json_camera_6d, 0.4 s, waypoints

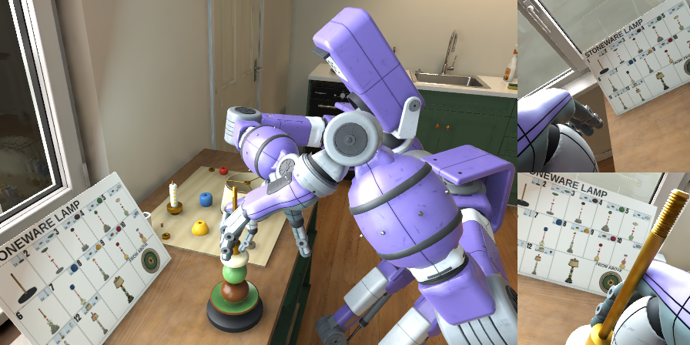R -54 162 849, -19 96 22, -87 -27 41, 18, tips 15 29 124, 24 61 126, 6 62 125, -10 43 56. L 14 117 585, -3 90 44, 100 7 -7, 96, tips 15 12 123, 21 -106 124, 4 -106 125, -13 -107 122. Base. Camera 722, 3 -90 -44
{"right": {"position": [-0.054, 0.162, 0.849], "rotation": [-0.453, 0.116, -0.884, -0.871, -0.267, 0.411], "gripper": 0.018, "thumb": [0.015, 0.029, 0.124], "index": [0.024, 0.061, 0.126], "middle": [0.006, 0.062, 0.125], "ring": [-0.010, 0.043, 0.056]}, "left": {"position": [0.014, 0.117, 0.585], "rotation": [0.089, -0.434, 0.897, 0.996, 0.065, -0.067], "gripper": 0.096, "thumb": [0.015, 0.012, 0.123], "index": [0.021, -0.106, 0.124], "middle": [0.004, -0.106, 0.125], "ring": [-0.013, -0.107, 0.122]}, "base": [0.000, 0.000, 0.000]}

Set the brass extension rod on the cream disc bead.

{"right": {"position": [-0.055, 0.163, 0.849], "rotation": [-0.219, 0.144, -0.965, -0.971, -0.127, 0.201], "gripper": 0.022, "thumb": [0.015, 0.027, 0.124], "index": [0.024, 0.064, 0.126], "middle": [0.007, 0.065, 0.125], "ring": [-0.010, 0.042, 0.056]}, "left": {"position": [0.014, 0.117, 0.585], "rotation": [0.089, -0.433, 0.897, 0.996, 0.065, -0.068], "gripper": 0.096, "thumb": [0.015, 0.012, 0.123], "index": [0.021, -0.106, 0.124], "middle": [0.004, -0.106, 0.125], "ring": [-0.013, -0.107, 0.122]}, "base": [0.000, 0.000, 0.000]}
